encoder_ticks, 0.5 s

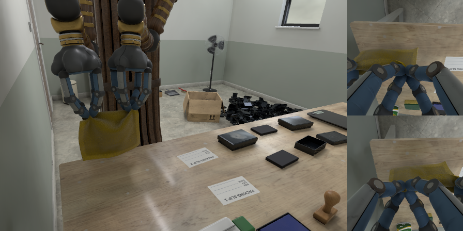R joints -1 -3 15 122 8 -109 -55, 527 -318 1063, 19 8 -98, 69 70 19, 5, tips 0 -12 178, 13 0 179, -1 12 180, -15 1 178. L joints -89 25 57 98 -21 -97 -17, 527 -196 1064, 20 -12 -97, -69 69 -22, 1, tips 0 12 177, 11 0 179, 0 -8 179, -15 1 177. Torso joints 650. Camera 1145 -380 1297, -81 45 -38, 47 88 4
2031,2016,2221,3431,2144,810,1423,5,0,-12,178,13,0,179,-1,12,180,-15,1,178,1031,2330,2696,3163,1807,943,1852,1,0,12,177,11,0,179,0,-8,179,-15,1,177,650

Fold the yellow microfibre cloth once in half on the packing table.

2041,1909,2222,3508,2173,829,1425,0,0,13,161,-25,0,150,0,-25,150,19,0,153,980,2216,2616,3232,1886,905,1992,0,0,-10,162,-27,0,150,0,28,149,17,0,154,650
